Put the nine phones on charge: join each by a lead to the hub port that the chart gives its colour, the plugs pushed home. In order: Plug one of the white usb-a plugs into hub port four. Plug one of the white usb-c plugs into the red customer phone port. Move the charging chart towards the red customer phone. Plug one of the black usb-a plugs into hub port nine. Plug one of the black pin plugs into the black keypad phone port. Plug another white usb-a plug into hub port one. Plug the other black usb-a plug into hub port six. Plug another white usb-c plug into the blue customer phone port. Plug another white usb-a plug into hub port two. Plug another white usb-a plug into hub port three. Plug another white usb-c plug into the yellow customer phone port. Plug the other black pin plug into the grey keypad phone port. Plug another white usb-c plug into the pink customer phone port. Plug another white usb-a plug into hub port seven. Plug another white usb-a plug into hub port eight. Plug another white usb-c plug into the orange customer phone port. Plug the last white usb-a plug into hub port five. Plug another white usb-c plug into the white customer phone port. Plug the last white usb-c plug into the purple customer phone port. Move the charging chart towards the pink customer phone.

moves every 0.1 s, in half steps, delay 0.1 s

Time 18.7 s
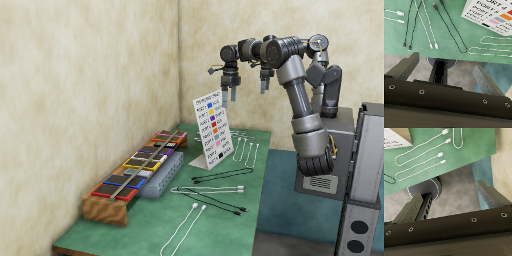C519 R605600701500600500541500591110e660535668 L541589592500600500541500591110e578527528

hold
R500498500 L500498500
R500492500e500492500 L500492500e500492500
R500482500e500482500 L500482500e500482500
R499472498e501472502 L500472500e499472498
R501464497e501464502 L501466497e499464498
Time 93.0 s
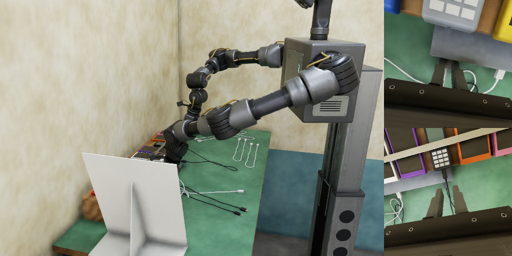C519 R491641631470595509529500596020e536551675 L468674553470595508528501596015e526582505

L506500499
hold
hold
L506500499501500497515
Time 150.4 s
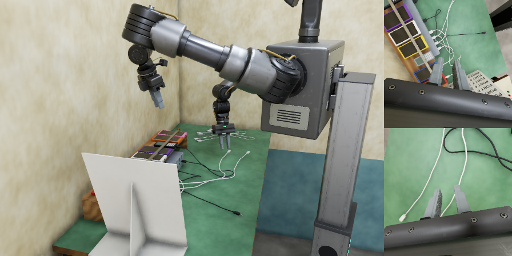C519 R547661640515595474413500451026e582553662 L469579543526595518557500418020e468505470

R526500557502400499500e473512486
R517500553502400499500e469506484
R510502550502400499500e472504485
R508500551502398499500e475494487
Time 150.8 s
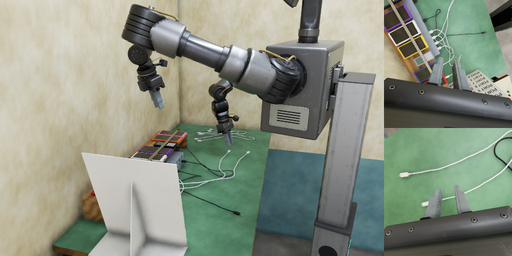C519 R552661652528595490466500406026e577554659 L469579543526595518557500418020e468505470

R507502550502400499500e487498494
R505500553502398499500e497490499
R506502551500400500500e518502510
R503500550500400500500e535508518
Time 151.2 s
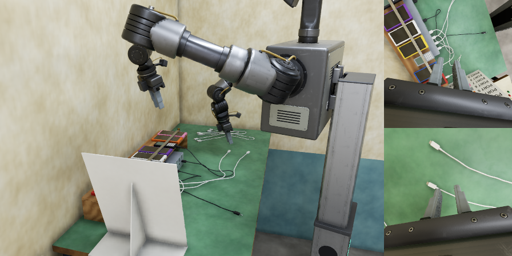C519 R553662663528595511536500407026e577553659 L469579543526595518557500418020e468505470

R505512546500406500500e543520520
R501526544502414499500e537524514
R501544532502436499500e530536507
R499558517500466500500e514548496
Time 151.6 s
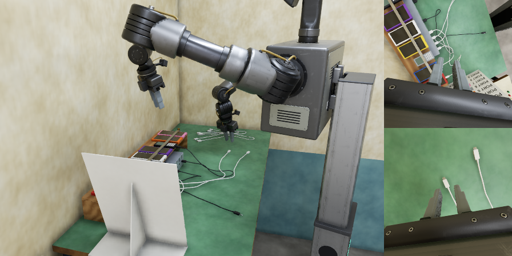C519 R553665672517595526585500447026e584558662 L469579543526595518557500418020e468505470

R499548503
R499524498
R499506498
hold
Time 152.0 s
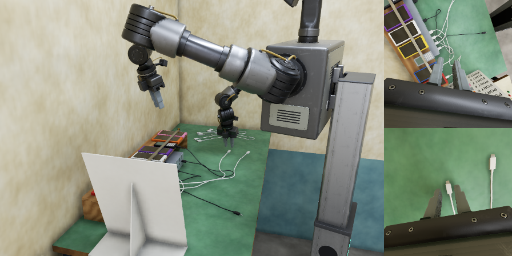C519 R553673673514595527589500454026e585563661 L469579543526595518557500418020e468505470

hold
hold
hold
R500514500
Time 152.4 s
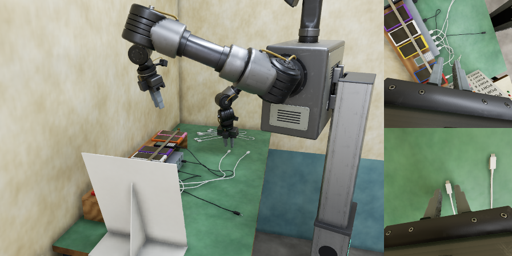C519 R553673673514595527589500454026e585563661 L469579543526595518557500418020e468505470

R502528499
R502536499498502501500
R500532500
R500522500
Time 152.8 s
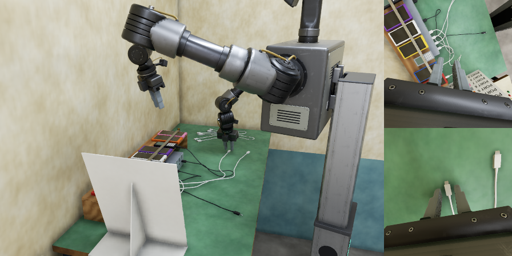C519 R553679673514595526588500453026e584567659 L469579543526595518557500418020e468505470

hold
hold
R502498499500500500474
hold
hold
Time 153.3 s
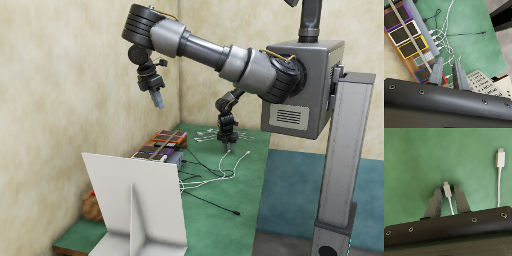C519 R553681673514595526588500453021e584568659 L469579543526595518557500418020e468505470

hold
hold
hold
R500494500
R500468500
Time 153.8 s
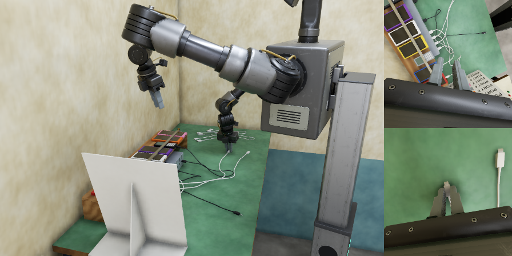C519 R553680673514595526588500453011e584568659 L469579543526595518557500418020e468505470

R500440500502500499500
R500428500
R500434500
R501458502
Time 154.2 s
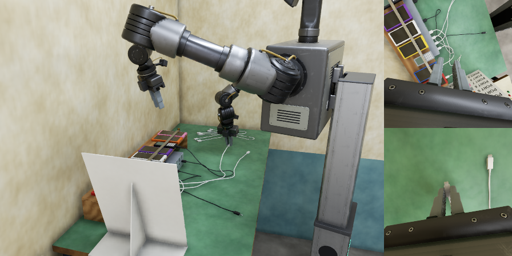C519 R553668673514595527588500453011e586559663 L469579543526595518557500418020e468505470

R500484500
hold
hold
hold
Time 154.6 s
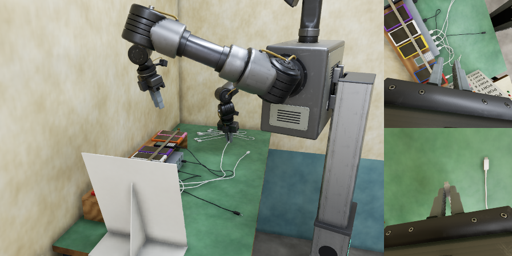C519 R553666673515595527588500453011e586558663 L469579543526595518557500418020e468505470

R490496480500522500500
R477494460500548500500
R462490439500570500500
R453488425502586499500e426512457
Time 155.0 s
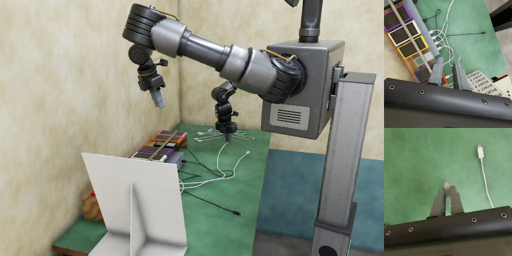C519 R549665666521595521571500429011e580560660 L470579543526595518557500418020e468505470

R448488417502592499500e424500453
R447488415500596500500e424488453
R448486417500596500500e439486458
R445486416500596500500e451494462
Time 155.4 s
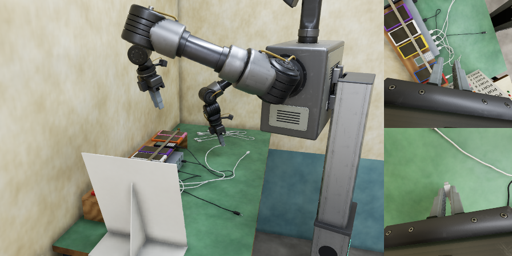C519 R539662649531595504512500401011e565559650 L469579543526595518557500418020e468505470

R445488416500596500500e468498471
R444488417498596501500e479502482
R442486418500596500500
R439488418500596500500e499510494
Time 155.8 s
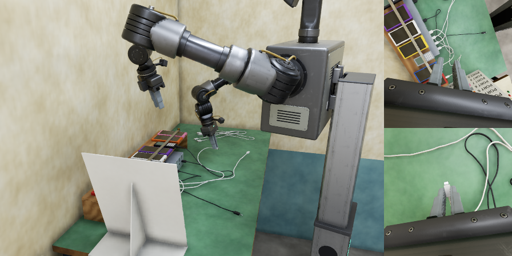C519 R527659631526595484446500416011e560560645 L469579543526595518557500418020e468505470

R440488419501596502500e508512502
R442488418499594503500e514520508
R441488421498596501500
R440488422498596501500
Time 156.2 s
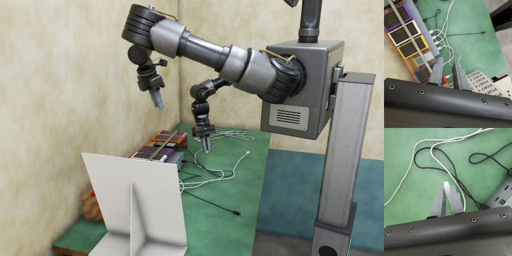C519 R515657614510595471405500468011e562564646 L469579543526595518557500418020e468505470

R436486424500596500500
R436486424500596500500
R438488423500596500500
R440488427501596502500
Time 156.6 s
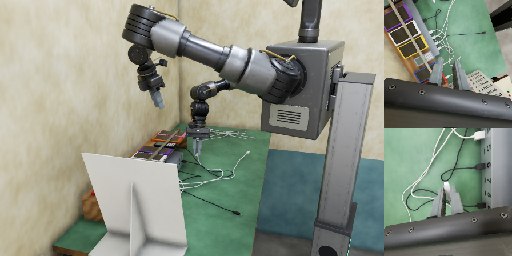C519 R503654599490595472406500534011e562571643 L469579543526595518557500418020e468505470

R438488428499598503500
R439488429499596503500
R441488428500596500500e450518432
R441486428500596500500e440510415
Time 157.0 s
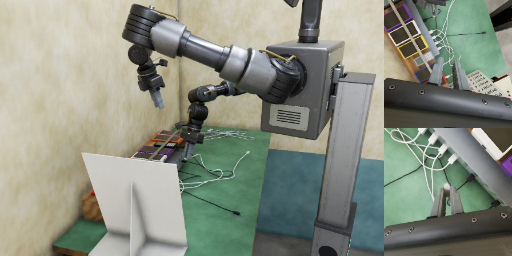C519 R491652584474595485449500586011e556577632 L469579543526595518557500418020e468505470

R442486430500596500500e436506401
R443490432500594500500e435500388
R439504448501580502500
R436518465501564502500
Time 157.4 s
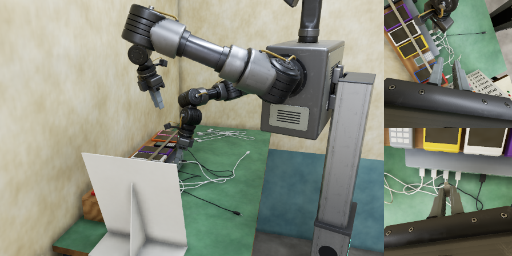C519 R478650570469595503510500599011e543577610 L469579543526595518557500418020e468505470

R443530488500538500500
R455532504
R474522511
hold
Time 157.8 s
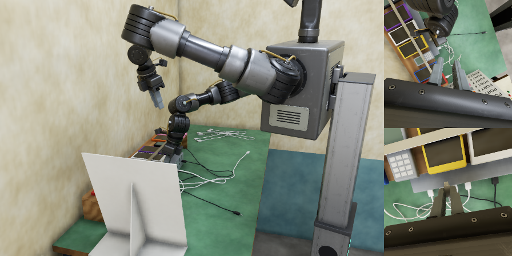C519 R469656569471595508527500596011e539577598 L469579543526595518557500418020e468505470

R500502504501500502500
hold
hold
R495500508
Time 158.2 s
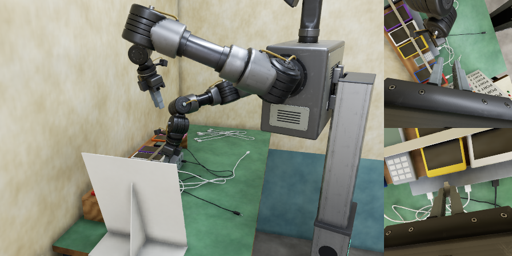C519 R469656569470595509527500596011e539577598 L469579543526595518557500418020e468505470

R491500515500502500500
R490498514
R488498507500502500500
R489498505
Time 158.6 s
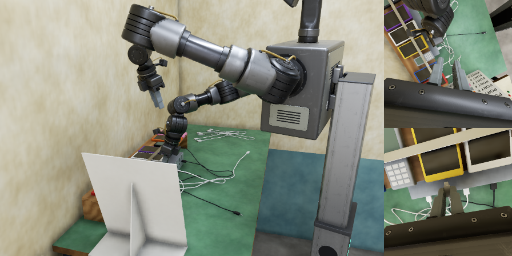C519 R467656572470595509528500596011e538576597 L469579543526595518557500418020e468505470

R488500503
R488500503
R486500504
R481500507
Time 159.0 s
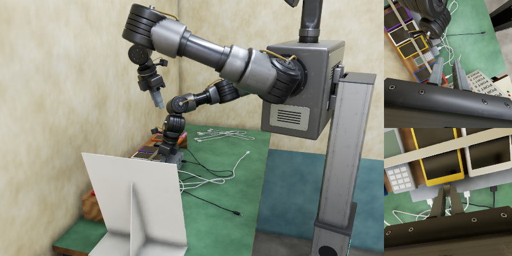C519 R465656572471595509528500596011e537575594 L470579543526595518557500418020e468505470

R479500508
hold
hold
R497502502
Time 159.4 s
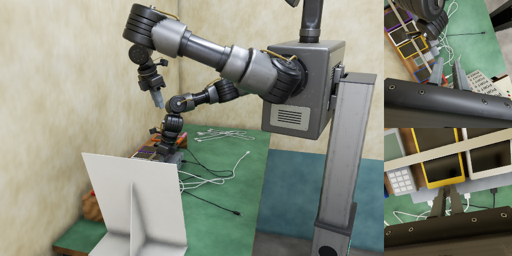C519 R464656572472596509528500596011e537574592 L470579543526595518557500418020e468505470

R504502500
hold
R504500500
hold
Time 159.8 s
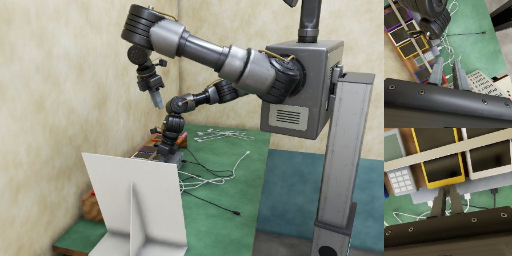C519 R464656572470595509528500596011e538575595 L469579543526595518557500418020e468505470

R504500500
hold
R504500500499500498515
R504500500499500498509
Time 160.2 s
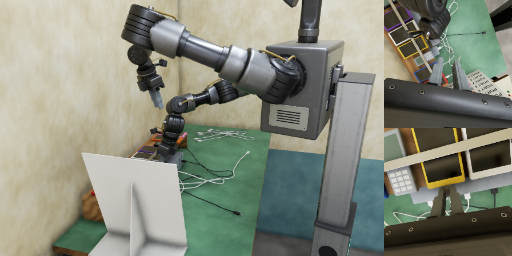C519 R464656572470595509529500596016e538575595 L469579543526595518557500418020e468505470

hold
hold
hold
hold
